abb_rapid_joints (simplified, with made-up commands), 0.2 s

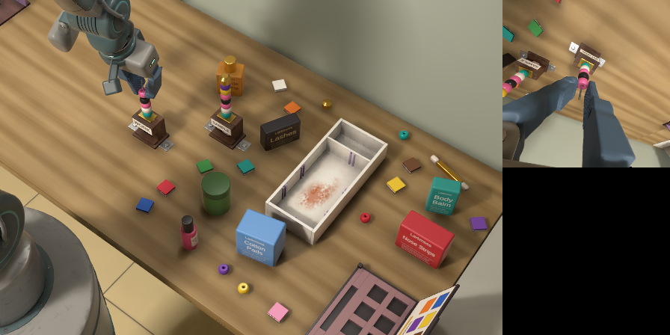R joints -17 17 134 -2 13 3, 458 127 134, 27 7 -96, -26 96 0, 16. Torso joints 178. Base. Camera -119 -652 1176, 44 39 -81, 66 -75 0
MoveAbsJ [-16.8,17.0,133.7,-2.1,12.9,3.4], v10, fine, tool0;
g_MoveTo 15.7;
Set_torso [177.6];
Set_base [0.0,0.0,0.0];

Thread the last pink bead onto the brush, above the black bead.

MoveAbsJ [-16.7,17.4,133.9,-1.9,12.2,3.2], v20, fine, tool0;
g_MoveTo 12.0;
Set_base [0.1,0.2,0.0];
